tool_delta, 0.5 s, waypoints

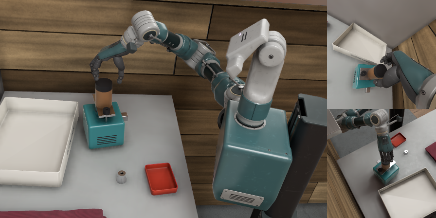R -109 674 1059, 0 100 -1, -99 0 15, 62, tips 15 13 125, 21 88 126, 4 92 125, -12 94 122, -28 95 107. Base. Camera 953, 6 59 80, 99 -11 0

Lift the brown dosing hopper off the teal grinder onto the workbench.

R479532515499500515515t500488499i500505499m500502500r500500500l500501500 B500500500
